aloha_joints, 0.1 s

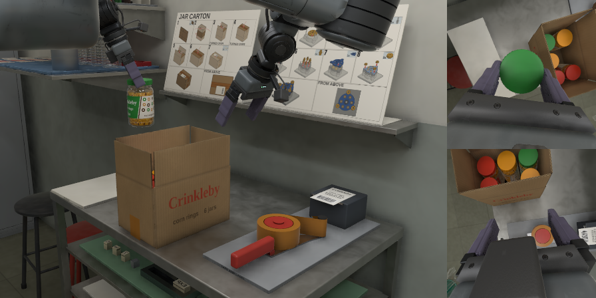R joints 62 51 -68 110 -68 1 58, 455 -129 330, 5 53 -85, 100 -10 0, 94. L joints 106 67 -112 122 -57 -7 -71, 481 266 382, 35 -24 -91, -56 -83 0, 72. Torso joints 660. Base. Camera -354 -757 525, 74 62 -26, 64 -77 1
[1.858, 1.164, -1.956, 2.126, -0.998, -0.117, -1.246, 0.76, 1.087, 0.897, -1.183, 1.925, -1.186, 0.010, 1.013, 1.00, 0.660, 0.000, 0.000, 0.000]

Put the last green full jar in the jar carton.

[1.881, 1.084, -1.933, 2.171, -1.010, -0.089, -1.204, 0.68, 1.084, 0.896, -1.186, 1.922, -1.182, 0.007, 1.009, 1.00, 0.662, 0.000, 0.000, 0.000]
